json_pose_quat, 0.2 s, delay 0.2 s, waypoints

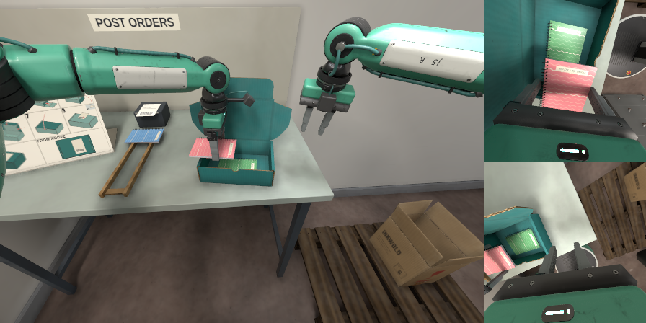R 600 -183 186, 9 6 -99, -23 -97 -8, 36. L 618 83 108, -1 0 -100, -100 6 1, 95. Base. Head 1 41. Camera 140 1 465, 75 2 -66, 2 -100 0
{"right": {"position": [0.600, -0.183, 0.186], "rotation": [0.034, -0.992, 0.116, -0.043], "gripper": 0.036}, "left": {"position": [0.618, 0.083, 0.108], "rotation": [0.003, 0.685, -0.729, -0.002], "gripper": 0.095}, "base": [0.000, 0.000, 0.000], "head": [0.020, 0.716]}

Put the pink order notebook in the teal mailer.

{"right": {"rotation": [0.033, -0.992, 0.116, -0.045]}, "left": {"position": [0.626, 0.011, 0.100], "rotation": [0.006, 0.681, -0.732, 0.001], "gripper": 0.089}}
